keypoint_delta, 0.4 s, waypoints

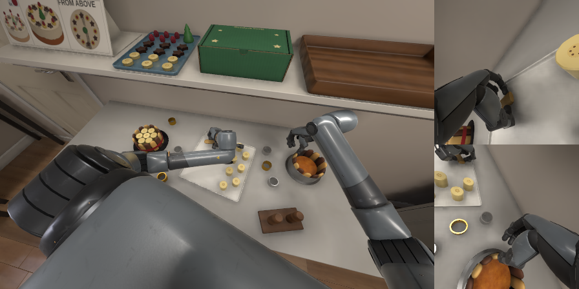R 355 553 357, 11 96 -24, -30 26 92, 27, tips 16 25 124, 25 68 124, 6 69 124, -13 40 66. L -23 650 456, -37 93 4, 7 7 -100, 12, tips 17 -26 107, 26 -65 109, 6 -44 70, -13 -40 62. Base. Head 30 56. Camera 659, 0 83 56, 100 0 0

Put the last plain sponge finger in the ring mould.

R494502510494493482497499481t500500500i500500500r500500500 L511464493493497509497498500t500500499i500501499m500500501r500500500 B500500500
